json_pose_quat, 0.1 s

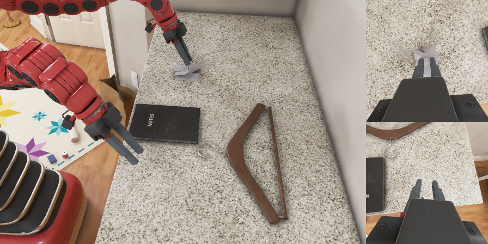R 691 -300 126, 58 -10 -81, -17 -99 0, 24. L 782 190 68, 44 -5 -90, -18 -98 -3, 14. Camera 840 -814 757, -5 71 -70, 100 8 1
{"right": {"position": [0.691, -0.300, 0.126], "rotation": [0.025, 0.947, -0.081, 0.309], "gripper": 0.024}, "left": {"position": [0.782, 0.190, 0.068], "rotation": [0.006, 0.969, -0.093, 0.227], "gripper": 0.014}}

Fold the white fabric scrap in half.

{"left": {"position": [0.783, 0.191, 0.070], "rotation": [0.019, 0.969, -0.095, 0.226]}}
